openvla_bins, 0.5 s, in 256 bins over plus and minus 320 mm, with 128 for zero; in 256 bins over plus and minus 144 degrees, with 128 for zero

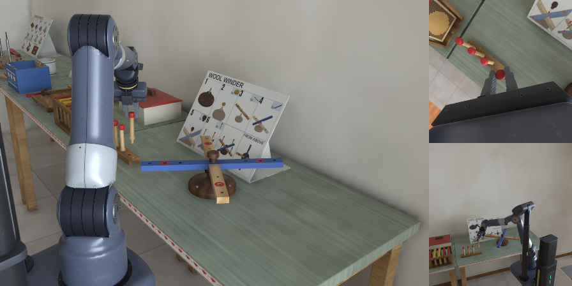R -276 -98 1405, -4 68 73, 100 3 3, 20. Base. Camera 625, 3 -92 -38

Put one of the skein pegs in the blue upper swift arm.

180 123 105 127 140 133 22 128 128 128
